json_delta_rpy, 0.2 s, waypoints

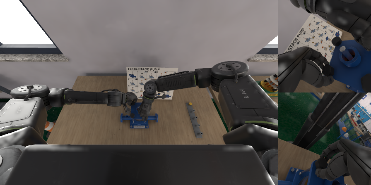R 314 -41 1026, 0 0 -100, -94 35 0, 25, tips 13 20 105, 20 58 105, 5 57 105, -8 34 55, -18 33 50. L 401 46 1027, -1 0 -100, -76 65 0, 25, tips 13 -21 105, 20 -59 106, 5 -57 106, -8 -34 56, -18 -33 50. Base. Head 0 57. Camera 125 2 1588, 54 0 -84, 0 -100 0

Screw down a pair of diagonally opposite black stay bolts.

{"right": {"position": {"x": -0.5, "y": -1.2, "z": -0.5}, "rotation": {"roll": 0.1, "pitch": -0.4, "yaw": -30.5}, "grip": 0.20, "thumb": {"thumb_x": 1.0, "thumb_y": 11.0, "thumb_z": -3.0}, "index": {"index_x": -1.0, "index_y": -3.0, "index_z": -1.0}, "middle": {"middle_x": 0.0, "middle_y": -4.0, "middle_z": -2.0}, "ring": {"ring_x": 0.0, "ring_y": 0.0, "ring_z": -1.0}, "little": {"little_x": 0.0, "little_y": 0.0, "little_z": -1.0}}, "left": {"position": {"x": -1.6, "y": -1.1, "z": -0.6}, "rotation": {"roll": -0.1, "pitch": 0.0, "yaw": -30.5}, "grip": 0.08, "thumb": {"thumb_x": 1.0, "thumb_y": -16.0, "thumb_z": -4.0}, "index": {"index_x": -1.0, "index_y": 9.0, "index_z": -2.0}, "middle": {"middle_x": 0.0, "middle_y": 7.0, "middle_z": -3.0}, "ring": {"ring_x": 0.0, "ring_y": 0.0, "ring_z": -3.0}, "little": {"little_x": 0.0, "little_y": 0.0, "little_z": -2.0}}, "base": {"forward": -0.1, "left": 0.1, "turn_left": 0.0}}
